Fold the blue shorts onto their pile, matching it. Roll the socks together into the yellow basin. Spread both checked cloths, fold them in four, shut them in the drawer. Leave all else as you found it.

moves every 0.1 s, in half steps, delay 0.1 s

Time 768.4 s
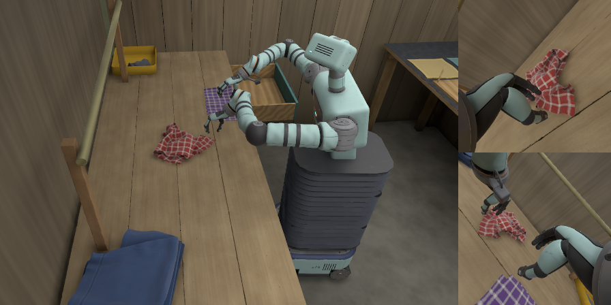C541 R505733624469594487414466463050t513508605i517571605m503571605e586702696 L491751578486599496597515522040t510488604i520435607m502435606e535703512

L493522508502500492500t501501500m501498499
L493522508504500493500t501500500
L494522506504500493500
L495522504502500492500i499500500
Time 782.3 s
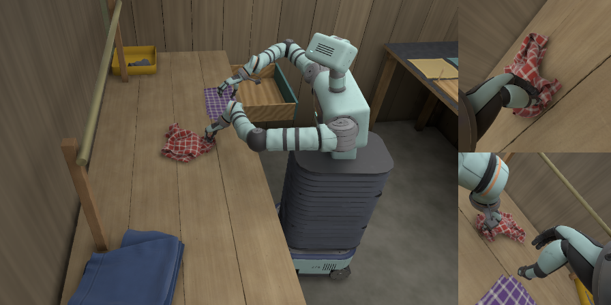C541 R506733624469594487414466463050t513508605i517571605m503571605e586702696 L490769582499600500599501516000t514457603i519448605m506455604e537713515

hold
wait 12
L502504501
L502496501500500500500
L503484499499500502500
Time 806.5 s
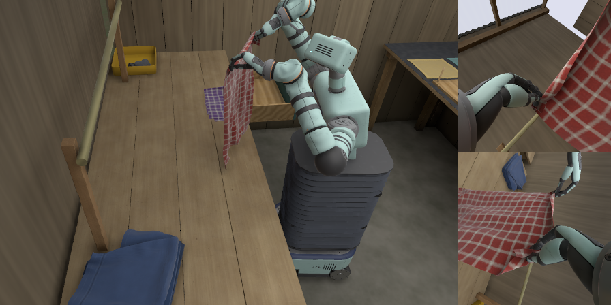C541 R532636578438563547441501420000t510535605i518539604m503541607e568637643 L511638518429563531558578475000t514451601i521447606m506458603e581671443

R516468500502500505500 L514462496501500503500
R508484502 L508478498
R504494502
hold
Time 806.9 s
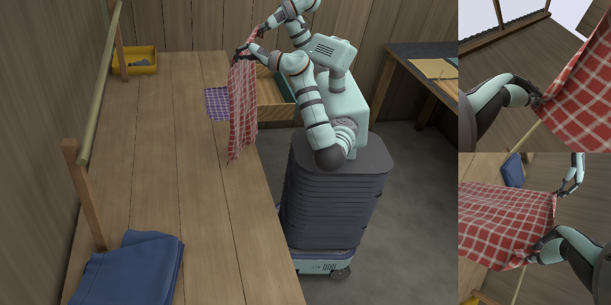C541 R533632577437561547441501420000t510535605i518539604m503541607e570635641 L513632517428562532557578475000t514451601i521447606m506458603e581670444

R503500504
hold
hold
hold
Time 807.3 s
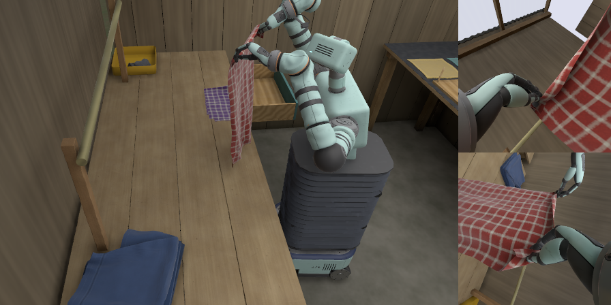C541 R533632577437561547441501420000t510535605i518539604m503541607e570635641 L513632517428562532557579475000t514451601i521447606m506458603e581670444

hold
hold
hold
hold
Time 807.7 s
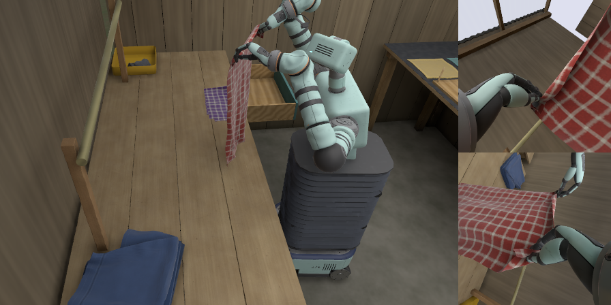C541 R533632577437561547441501420000t510535605i518539604m503541607e570635641 L513632517428562532557579475000t514451601i521447606m506458603e581670444

hold
hold
hold
hold
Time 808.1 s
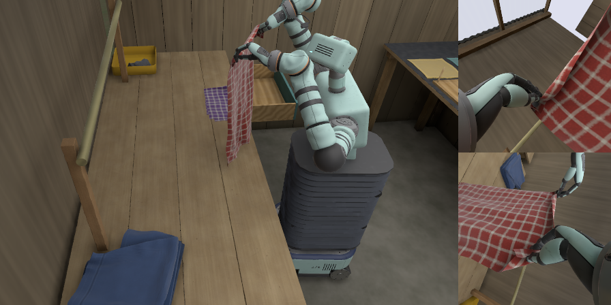C541 R533632577437561547441501420000t510535605i518539604m503541607e570635641 L513632517428562532557579475000t514451601i521447606m506458603e581670444

hold
hold
hold
Lm499503499
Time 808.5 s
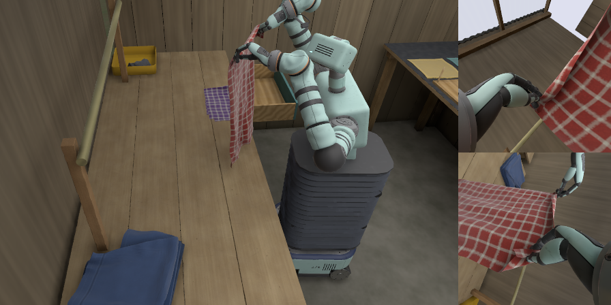C541 R533632577437561547441501420000t510535605i518539604m503541607e570635641 L513632517428562532557579475000t513450601i520448606m505463599e581670444

hold
hold
hold
Lt506483487i498515492m500502500
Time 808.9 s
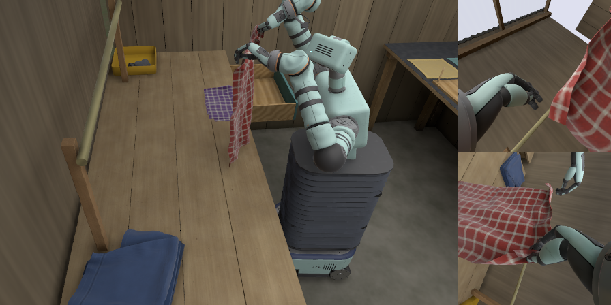C541 R533632577437561547440500420000t510535605i518539604m503541607e570635641 L513632517428562532557579475000t512443597i518458601m504463599e581670444

hold
hold
Lt506489488i498513493
Lt506490489
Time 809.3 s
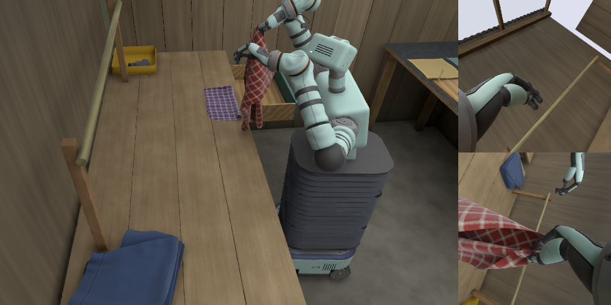C541 R533632577437561547440500420000t510535605i518539604m503541607e570635642 L513632517428562531557578475000t511439594i518460601m504464600e581670444

Lt505491491m501502499
Lt505495496i499508496m500501500
Lt502501501i500504498m500498501
Lt500507506i501499500m499495503
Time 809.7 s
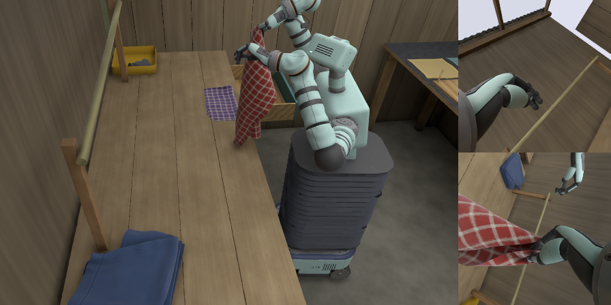C541 R533632577437561547440500420000t510535605i518539604m503541607e570635642 L513632517428562531557578475000t511441594i517462600m504465600e581670444

Lt500513509i502495502m499492504
Lt498519510i501491503m499491505
Lt498518508i501493502m499492504
hold
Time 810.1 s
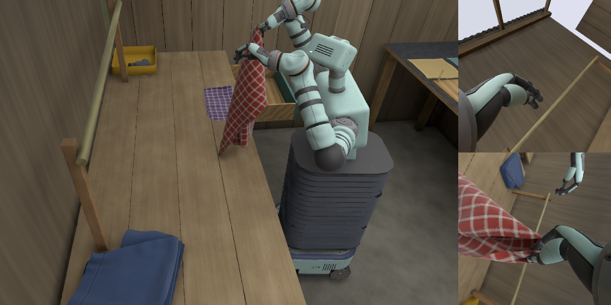C541 R533632577437561547440500420000t510535605i518539604m503541607e570635642 L513632517428562531557578475000t512446599i520456602m503461602e581670444

hold
Lt497513505i501496501
hold
hold
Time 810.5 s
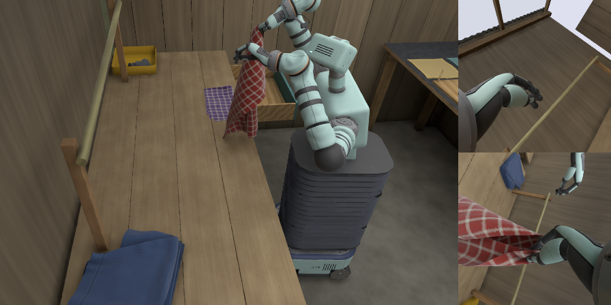C541 R533632577437561547440500420000t510535605i518539604m503541607e570635642 L513632517428562531557578475000t512447599i520455602m503460602e581670444

hold
Li502496501
Lt496512504
Li502497502
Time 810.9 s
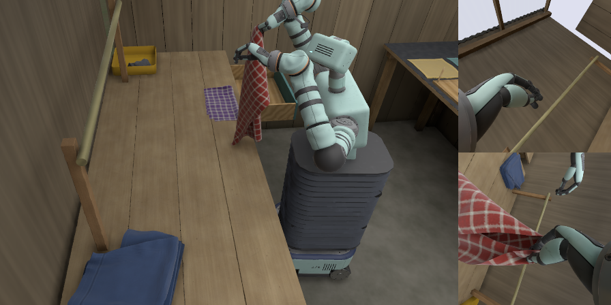C541 R533632577437561547440500420000t510535605i518539604m503541607e570635642 L513632517428562531557578475000t512449600i521454602m503460602e581670444

hold
hold
hold
hold
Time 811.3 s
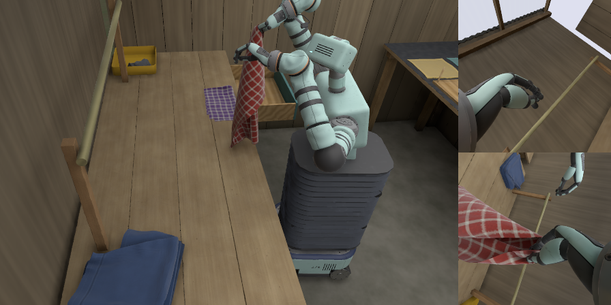C541 R533632577437561547440500420000t510535605i518539604m503541607e570635642 L513632517428562531557578475000t513451601i522453604m503460602e581670444

hold
Lm500495502
hold
Lt496508503
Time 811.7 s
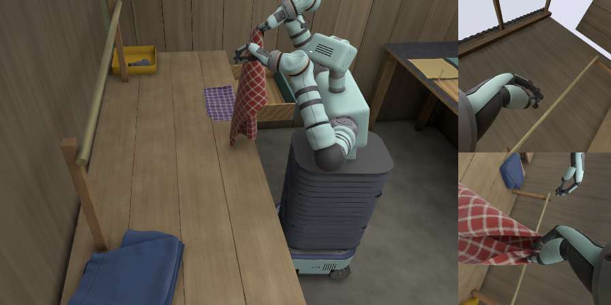C541 R533632577437561547440500420000t510535605i518539604m503541607e570635642 L513632517428562531557578475000t513452601i522453604m503460602e581670444

hold
hold
hold
hold
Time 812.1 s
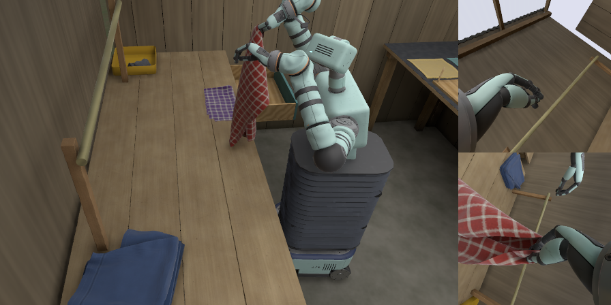C541 R533632577437561547440500420000t510535605i518539604m503541607e570635642 L513632517428562531557578475000t513452601i522453604m504460602e581670444

hold
hold
hold
hold
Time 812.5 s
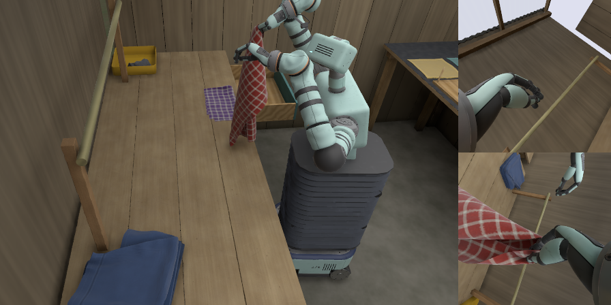C541 R533632577437561547440500420000t510535605i518539604m503541607e570635642 L513632517428562531557578475000t513452601i522453604m504460602e581670444

Li500498500
hold
hold
hold
